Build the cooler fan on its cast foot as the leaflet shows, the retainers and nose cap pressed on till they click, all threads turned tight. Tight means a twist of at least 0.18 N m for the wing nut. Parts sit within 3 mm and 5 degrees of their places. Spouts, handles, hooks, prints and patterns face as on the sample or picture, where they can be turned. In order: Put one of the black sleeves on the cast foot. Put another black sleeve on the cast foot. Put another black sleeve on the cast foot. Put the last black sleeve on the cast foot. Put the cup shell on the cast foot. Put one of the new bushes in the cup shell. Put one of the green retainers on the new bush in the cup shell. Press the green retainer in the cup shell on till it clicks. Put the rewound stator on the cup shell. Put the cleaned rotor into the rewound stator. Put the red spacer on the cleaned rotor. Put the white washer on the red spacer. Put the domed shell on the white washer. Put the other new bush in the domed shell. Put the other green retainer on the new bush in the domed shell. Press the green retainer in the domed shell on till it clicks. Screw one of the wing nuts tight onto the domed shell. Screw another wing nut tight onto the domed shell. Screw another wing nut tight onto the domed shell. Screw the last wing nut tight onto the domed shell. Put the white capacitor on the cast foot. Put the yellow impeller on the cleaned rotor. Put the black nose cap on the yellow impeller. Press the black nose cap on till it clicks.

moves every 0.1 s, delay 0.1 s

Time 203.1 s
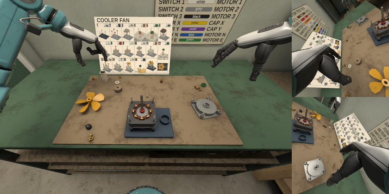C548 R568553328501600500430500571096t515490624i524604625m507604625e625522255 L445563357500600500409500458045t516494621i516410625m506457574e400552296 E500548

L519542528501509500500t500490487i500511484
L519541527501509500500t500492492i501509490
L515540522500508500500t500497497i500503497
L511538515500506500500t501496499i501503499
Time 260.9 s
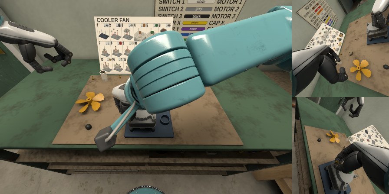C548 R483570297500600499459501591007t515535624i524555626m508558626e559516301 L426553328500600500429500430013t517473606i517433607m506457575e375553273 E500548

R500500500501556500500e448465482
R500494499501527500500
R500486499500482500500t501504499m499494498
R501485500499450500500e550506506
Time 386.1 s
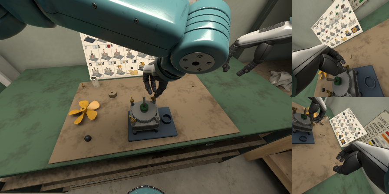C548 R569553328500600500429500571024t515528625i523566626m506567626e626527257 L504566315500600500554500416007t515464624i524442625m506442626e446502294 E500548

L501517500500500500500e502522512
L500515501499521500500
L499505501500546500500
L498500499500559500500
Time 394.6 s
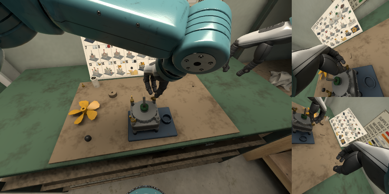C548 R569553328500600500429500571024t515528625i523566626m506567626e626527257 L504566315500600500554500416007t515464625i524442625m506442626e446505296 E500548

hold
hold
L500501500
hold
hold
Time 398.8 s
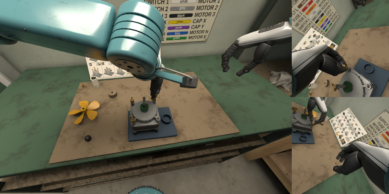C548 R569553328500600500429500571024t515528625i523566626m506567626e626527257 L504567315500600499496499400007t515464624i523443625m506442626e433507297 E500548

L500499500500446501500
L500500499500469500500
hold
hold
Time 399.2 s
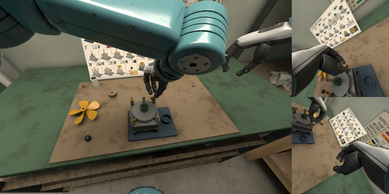C548 R569553328500600500429500571024t515528625i523566626m506567626e625527257 L504567316501600500554500416007t515464624i523443625m506442626e445506296 E500548

hold
hold
hold
L500509500500498500500
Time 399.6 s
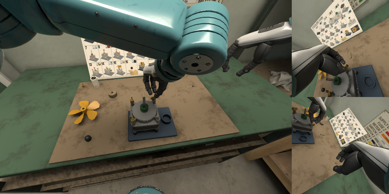C548 R569553328500600500429500571024t515528625i523566626m506567626e626527257 L504567315500600500554500416007t515464624i523443625m506442626e446506296 E500548

L501517500500500501500e504515507
L501514501500521500500
L500505501500546500500
L498500499500560499500
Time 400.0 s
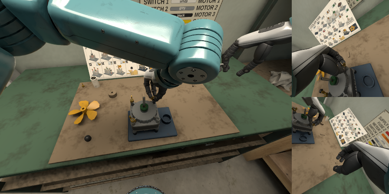C548 R569553328500600500429500571024t515528625i523566626m506567626e625527257 L504571316500600500537500407008t515465624i524442625m506442626e439510298 E500548

L499500499500562500500
L499501500500562500500
L499500500500560500500
L499500500500556499500
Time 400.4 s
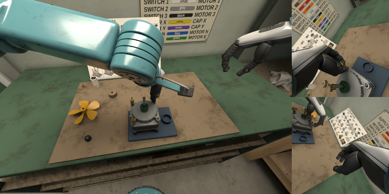C548 R569553328500600500429500571024t515528625i523566626m506567626e626527257 L504571315499600500452500412009t516465625i524440626m506442626e416518299 E500548

L500500501499552499500t499498500i500503499
L500500501499549500500i500504499
L500500501500548500500
L500500501500548499500t499498499e508537509
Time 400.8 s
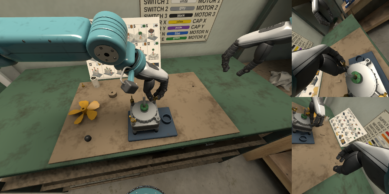C548 R569553328500600500429500571024t515528625i523566626m506567626e626527257 L504571315499600500406499466009t515465625i524441626m506442626e409528300 E500548

L500500501500552499500i499504499e521544512
L499501501500557500500t499497499
L500501501501560500500
L500500500501562500500i499505498e552500509
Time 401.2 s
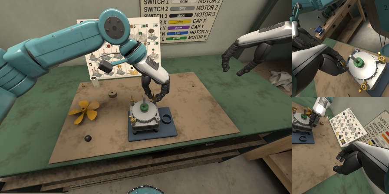C548 R569553328500600500429500571024t515528625i523566626m506567626e626527257 L504571316500600500409500541008t515464624i524441626m506442626e422542304 E500548

L501500501500563500500
L501500501501563500500e562485501
L500495500501532500500
L500486500501485501500i499504499
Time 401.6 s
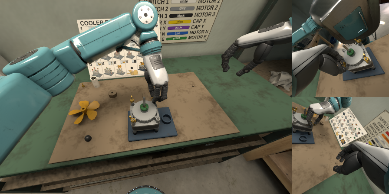C548 R569553328500600500429500571024t515528625i523566626m506567626e625527257 L504571316501600499471501596008t515465625i524442625m506442626e442538305 E500548

L498486501501451501500t500497499e453494500
L498492501501439500500t501500500e440494496
L499498500500437500500t501501501i501498501e440492491
L500499500500438499500t500502501i501497501
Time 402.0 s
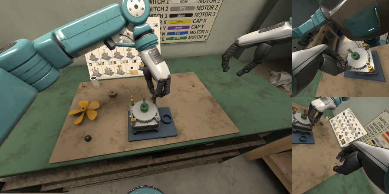C548 R569553328500600500429500571024t515528625i523566626m506567626e626527257 L504567316499600501419499558004t515463624i523446624m506442626e421535304 E500548

L500499500500442499500t500501500i501497501
L500500499500446499500
L500500499500449499500i500499500e484469488
L500500499500450499500
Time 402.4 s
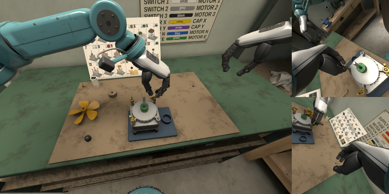C548 R569553328500600500429500571024t515528625i523566626m506567626e626527257 L504567316499600500402499482007t515464624i524443625m506442626e410525299 E500548

L500499499500451499500
L501500500500448499500e521484502
Re500497498 L501500500500444500500
L501500500500441499500
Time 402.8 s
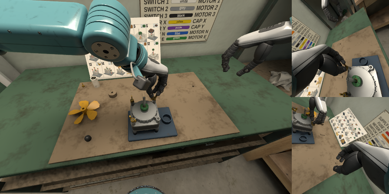C548 R569552328500600500429500571024t515528625i523566626m506567626e626526257 L504567315499600500439499421007t515464624i524442625m506442626e417516299 E500548

L501499500500439500500e553474499
L501500500500438500500e560478496
L501500501500437501500
L500500499500448501500
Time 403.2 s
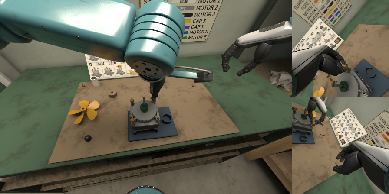C548 R569553328500600500429500571024t515528625i523566626m506567626e625526256 L504567316500600500520500402007t515464624i524442625m506442626e439508298 E500548

L500500498500472500500
L500500499500491500500
hold
hold
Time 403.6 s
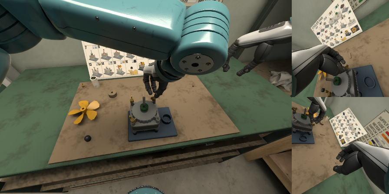C548 R569553328500600500429500571024t515528625i523566626m506567626e626526256 L504567315500600500554500416007t515464624i524442625m506442626e446508297 E500548

hold
hold
hold
L500499500
hold
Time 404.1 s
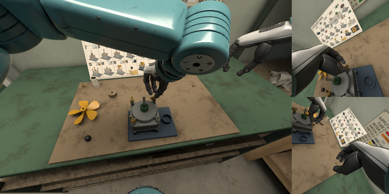C548 R569553328500600500429500571024t515528625i523566626m506567626e626526256 L504567315500600500554500416007t515464624i524442625m506442626e446508297 E500548

hold
hold
L500509500500498500500
L500517500500500500500
L500514500500521500500e486503503
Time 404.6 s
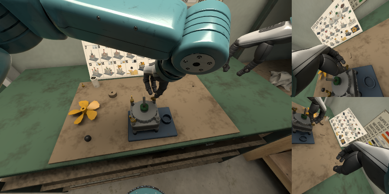C548 R569553328500600500429500571024t515528625i523566626m506567626e626526256 L504569315500600500555500416007t515464624i524442625m506442626e446510298 E500548

L500505500500546500500e462498502
L499500500500560500500e447503502
L499500500500562500500
L499500500500561500500e442519500
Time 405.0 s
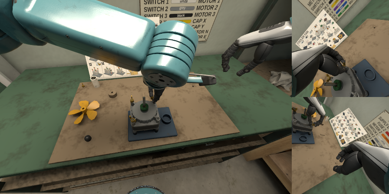C548 R569553328500600500429500571024t515528625i523566626m506567626e626526256 L504571315499600500494500400008t516465624i524441626m506442626e428511299 E500548

L499500500500560499500
L499500500500556499500i499502500
L500501501499552499500t499499500
L500501501499549500500i499504499
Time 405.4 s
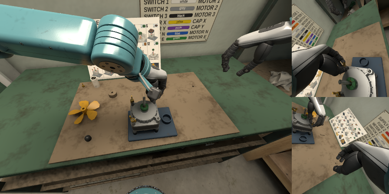C548 R569553328500600500429500571024t515528625i523566626m506567626e626526256 L504571315499600500423500437009t516465624i524440626m506442626e411521298 E500548

L500500501500548500500
L500500501500548500500e507542510
L500501501500552500500e520550513
L499501501500557500500t499498500i500504499
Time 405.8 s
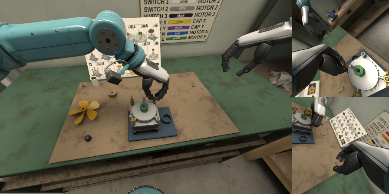C548 R569553328500600500429500571024t515528625i523566626m506567626e626526257 L504571316499600500400499500009t515465625i524441626m506442626e413537302 E500548

L499501501501560500500t499497499
L500500501501562500500e552500509
L501501501500563500500t499498499i499504498
L501500501500563500500i499504498e561486500
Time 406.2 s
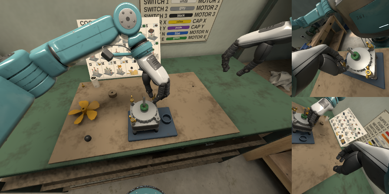C548 R569553328500600500429500571024t515528625i523566626m506567626e626526256 L504571316500600500435500576008t515464624i524441626m506442626e434540306 E500548

L500495500501532500500
L500486500501485501500
L498486501501451501500e452494499
L498492501501439500500t501500500i500501500e440494496
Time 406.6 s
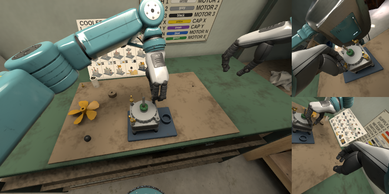C548 R569553328500600500429500571024t515528625i523566626m506567626e625526256 L504568316500600500451500587005t514463624i523445624m506442626e433537305 E500548

L499497500500437500500t501501500i500498501e440492491
L500500500500439500500i500497501
L500499500500442499500
L500500499501446499500
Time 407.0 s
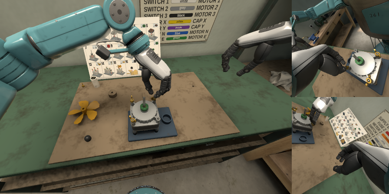C548 R569553328500600500429500571024t515528625i523566626m506567626e626526256 L504567316498600500402498519006t515464624i523443625m506442626e413531301 E500548

L500500499501449499500e485468488
L501500499500450499500
L501499499500450499500e508475496
L500500500500448499500e520482501
